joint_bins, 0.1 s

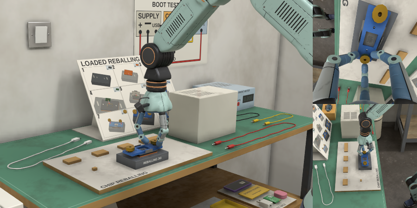R joints 12 37 92 2 44 20, 523 -114 67, 0 0 -100, 84 -55 0, 34, tips 0 -25 146, 22 13 146, -22 12 147. Torso joints 287. Camera -38 959 445, 45 -87 -22, -88 -47 2

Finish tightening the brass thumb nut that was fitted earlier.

128 128 128 128 128 128 44 128 130 128 126 127 128 130 127 128 128
